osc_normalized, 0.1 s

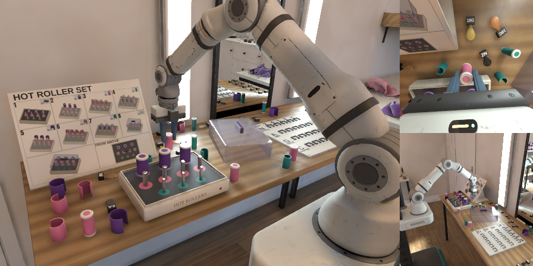R 683 91 96, 1 0 -100, -3 -100 -1, 28. Base. Camera -124 524 533, 74 -52 -41, -56 -83 3

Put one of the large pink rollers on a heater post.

[-0.063, 0.065, 0.113, 0.000, 0.000, 0.000, 0.66, 0.000, 0.000, 0.000]
